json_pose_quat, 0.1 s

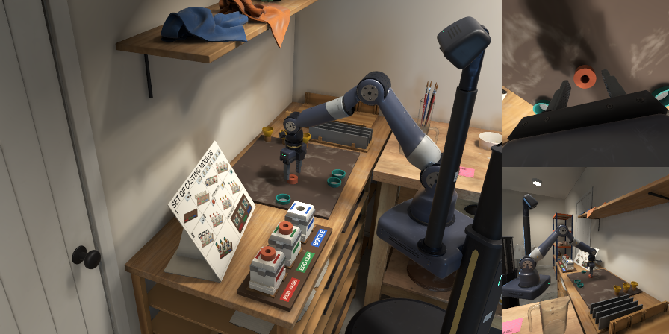R 543 245 56, 1 0 -100, 21 -98 0, 62. Base. Camera -743 1324 1050, 72 -49 -50, -57 -82 -1
{"arm": {"position": [0.543, 0.245, 0.056], "rotation": [0.001, 0.995, 0.104, 0.003], "gripper": 0.062}, "base": [0.000, 0.000, 0.000]}

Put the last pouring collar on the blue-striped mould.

{"arm": {"position": [0.544, 0.245, 0.037]}}
